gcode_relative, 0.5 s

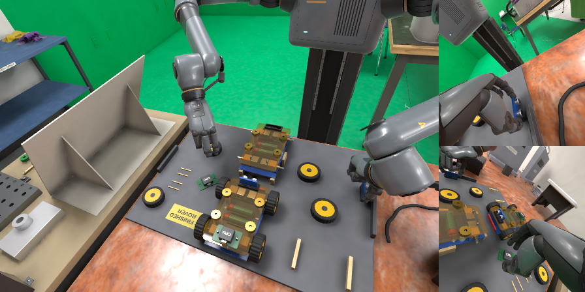R 610 -175 115, 2 2 -100, 73 68 3, 33, tips 16 22 124, 26 71 125, 6 72 124, -13 41 66. L 509 226 42, -2 -1 -100, 92 40 -2, 27, tips 15 -15 123, 26 -73 125, 6 -44 72, -13 -40 63. Camera 992 162 595, -56 -45 -69, -53 84 -12

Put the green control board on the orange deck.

T1 G91 G1 X8.3 Y-9.5 Z-9.9 A-0.1 B0.2 C1.2 S33.1
T2 G91 G1 X0.0 Y0.0 Z0.0 A0.0 B0.0 C0.0 S12.0
T2 M100 (thumb) 1.0 -0.8 -0.2
T2 M100 (index) -0.6 0.9 0.1
T2 M100 (middle) 0.0 -0.1 -4.2
T2 M100 (ring) -0.1 -0.1 -3.4
